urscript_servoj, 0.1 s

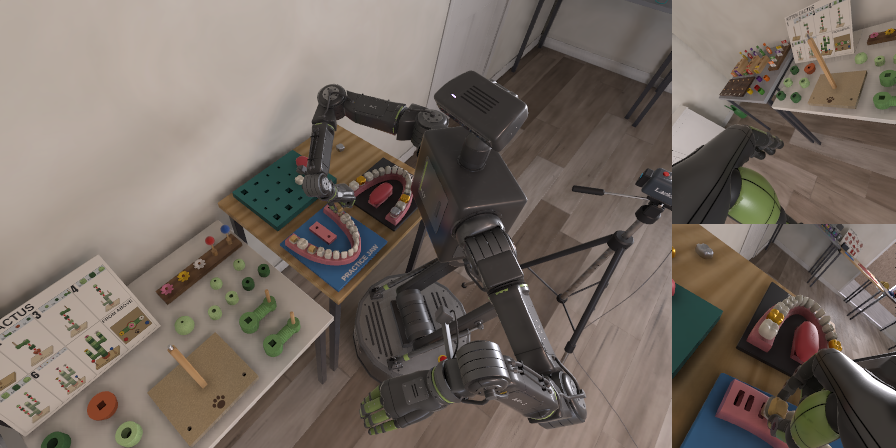R joints 90 40 -108 113 108 -100 -137, 309 -209 71, 0 0 -100, -88 -48 0, 8, tips 15 31 124, 15 62 125, 7 45 63, -10 43 57, -21 41 51. L joints -24 78 69 112 87 -99 10, 334 487 327, 0 0 -100, -100 0 0, 96, tips 15 12 123, 21 -106 124, 4 -106 125, -13 -107 122, -28 -104 102. Torso joints 404. Base. Camera 487 647 1124, -12 -59 -80, -98 18 1
servoj([1.5659, 0.6983, -1.8932, 1.9652, 1.8834, -1.7445, -2.3880]) # right
rq_move(235) # right
set_thumb([0.015, 0.031, 0.124]) # right
set_index([0.015, 0.062, 0.125]) # right
set_middle([0.007, 0.045, 0.063]) # right
set_ring([-0.010, 0.043, 0.057]) # right
set_little([-0.021, 0.041, 0.051]) # right
servoj([-0.4113, 1.3528, 1.1976, 1.9543, 1.5201, -1.7320, 0.1815]) # left
rq_move(0) # left
set_thumb([0.015, 0.012, 0.123]) # left
set_index([0.021, -0.106, 0.124]) # left
set_middle([0.004, -0.106, 0.125]) # left
set_ring([-0.013, -0.107, 0.122]) # left
set_little([-0.028, -0.104, 0.102]) # left
set_torso([0.404])
set_base([0.000, 0.000, 0.0000])

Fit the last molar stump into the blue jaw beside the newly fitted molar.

servoj([1.5536, 0.6943, -1.8973, 1.9587, 1.8715, -1.7367, -2.3906]) # right
rq_move(255) # right
set_thumb([0.015, 0.038, 0.122]) # right
set_index([0.016, 0.056, 0.123]) # right
set_ring([-0.010, 0.043, 0.056]) # right
set_little([-0.021, 0.041, 0.052]) # right
set_base([0.000, 0.000, 0.0002])
